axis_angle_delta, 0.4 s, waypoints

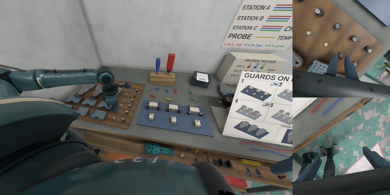R 346 -320 109, 0 0 -100, 0 -100 0, 110. L 332 361 44, 2 0 -100, -77 -64 -1, 18. Base. Head 29 43. Camera 101 41 460, 64 36 -68, 49 -87 0

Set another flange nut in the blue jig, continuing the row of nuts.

left position: 0.0 0.0 -1.1; gripper: 0.8
base: 0.0 0.0 0.0
